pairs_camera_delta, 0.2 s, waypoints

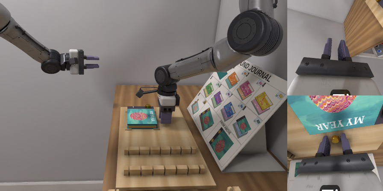R 82 86 906, -3 93 38, -6 -38 92, 33. L -199 -139 979, 94 -4 34, -6 96 28, 21. Base. Camera 452, 3 -93 -38

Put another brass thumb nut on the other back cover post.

R: position x=+0 y=+6 z=+2 rotation rx=+0.0 ry=+0.4 rz=+0.3 grip=-33 | L: position x=+0 y=+1 z=+0 rotation rx=-0.2 ry=+0.0 rz=+0.1 | base forward=+0 left=+0 turn_left=+0.0
